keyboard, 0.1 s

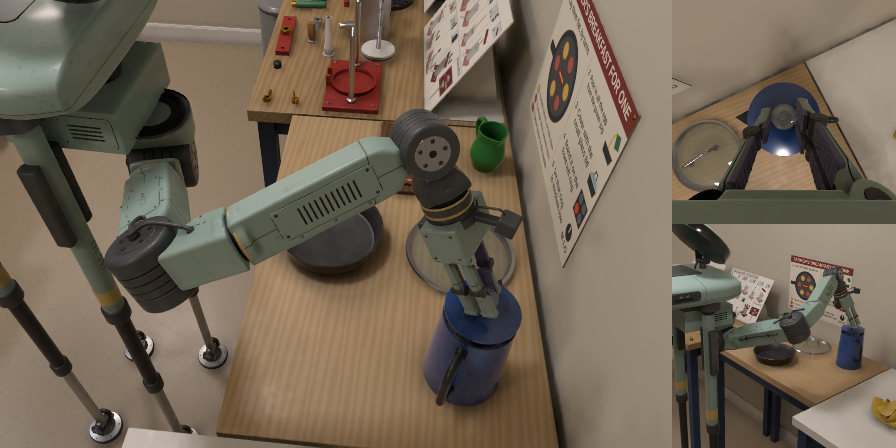R 210 647 445, 42 87 -26, -53 0 -85, 29. Base. Camera 868, 1 75 66, 100 -1 0

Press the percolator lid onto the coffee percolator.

> f3 x29
